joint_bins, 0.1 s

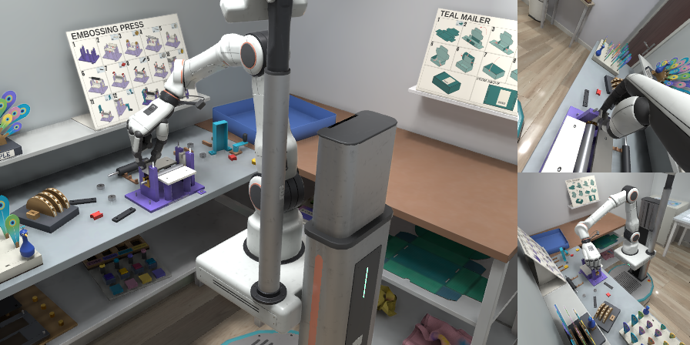R joints 10 4 113 21 80 -134, 516 69 132, 5 4 -100, 15 99 5, 0, tips 16 55 175, 23 88 177, 9 64 89, -14 61 80, -31 59 72. Torso joints 401. Base. Camera -752 971 889, 60 -66 -46, -73 -68 2

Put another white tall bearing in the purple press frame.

128 129 128 129 127 128 0 128 128 128 128 128 128 128 128 128 128 128 128 128 128 128 128 128 128 128
